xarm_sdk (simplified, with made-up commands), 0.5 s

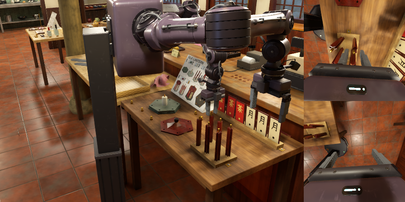R 411 -352 398, 0 0 -100, 25 -97 0, 110. L 413 72 190, 0 0 -100, 96 26 0, 36. Base. Camera -123 -1087 826, 18 89 -41, 98 -22 -4
right.set_servo_cartesian([411.3, -352.4, 397.9, 180.0, 0.0, 14.3])
right.set_gripper_position(850)
left.set_servo_cartesian([413.1, 72.3, 190.5, -179.8, -0.1, 105.3])
left.set_gripper_position(275)
base.move(0.0, 0.0, 0.0)

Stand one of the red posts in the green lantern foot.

right.set_servo_cartesian([411.6, -352.6, 397.8, 180.0, 0.0, 14.3])
left.set_servo_cartesian([412.9, 72.2, 150.9, -179.9, -0.1, 105.4])
